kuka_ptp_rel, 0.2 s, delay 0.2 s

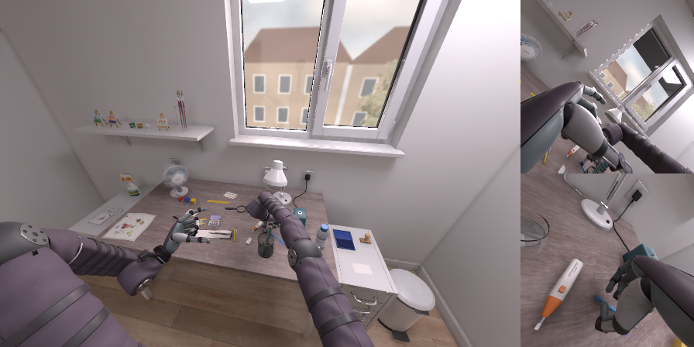R joints -23 88 3 26 121 -68 -103, 741 93 21, -7 -6 -100, 81 -58 -3, 8, tips 16 25 121, 16 60 123, 6 35 80, -9 32 70, -22 32 62. L joints 61 18 10 125 99 84 -79, 469 306 316, 47 -88 9, -85 -48 -23, 82, tips 15 25 137, 15 -109 141, 7 -35 80, -9 -32 70, -22 -32 63. Torso joints 496. Camera 62 19 814, 84 16 -52, 19 -98 0

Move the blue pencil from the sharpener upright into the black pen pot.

R: PTP_REL {A1 0.12, A2 0.72, A3 -0.02, A4 -0.67, A5 -0.03, A6 0.15, A7 -0.05}
R: GRIP(7.9)
